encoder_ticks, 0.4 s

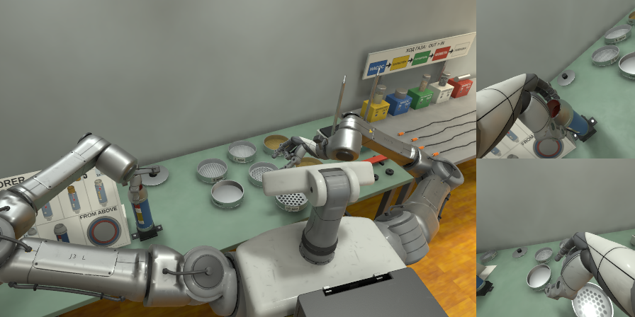R joints 46 66 -22 131 -111 64 -90, 503 -99 983, 6 74 -68, 100 -7 1, 36, tips 13 15 134, 16 87 135, 7 47 80, -11 43 71. L joints 117 103 -110 122 -97 56 -133, 506 361 956, 0 0 -100, -100 -3 0, 55, tips 13 -14 134, 26 -85 135, 7 -86 136, -11 -47 60. Torso joints 565. Base. Camera -304 260 1711, 75 -20 -63, -26 -97 1
2577,2795,1802,3540,783,2781,1023,36,13,15,134,16,87,135,7,47,80,-11,43,71,3377,3222,796,3436,940,2688,533,55,13,-14,134,26,-85,135,7,-86,136,-11,-47,60,565,0,0,2048

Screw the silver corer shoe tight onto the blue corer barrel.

2578,2795,1802,3539,784,2782,1023,36,13,15,134,16,87,135,7,47,80,-11,43,71,3447,3045,751,3437,877,3004,1168,68,12,-8,134,25,-93,135,7,-92,136,-11,-45,65,564,0,0,2048
